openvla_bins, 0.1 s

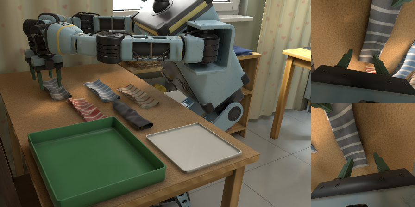R -498 -122 1363, 0 91 41, -86 21 -47, 60. L -428 -76 1264, 0 91 41, 85 -21 48, 60. Base. Camera 506, 5 -92 -40

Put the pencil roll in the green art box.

130 124 127 128 128 128 139 130 124 127 128 128 128 140 128 128 128
